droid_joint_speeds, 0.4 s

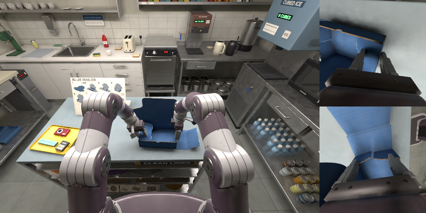R joints -10 39 19 82 0 40 -74, 507 -113 966, 1 0 -100, -99 10 -1, 86. L joints -2 38 18 92 30 34 -27, 490 114 959, 4 -28 -96, 7 96 -28, 45. Torso joints 771. Base. Head 0 43. Camera 20 1 1652, 73 0 -69, 0 -100 0

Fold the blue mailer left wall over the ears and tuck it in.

[0.00, 0.00, 0.00, 0.00, 0.00, 0.00, 0.00, 0.08, -0.40, 0.26, -0.15, -0.17, -1.58, -0.04, 1.71, 0.53, 0.000, 0.000, 0.000, 0.000, 0.00, 0.00]
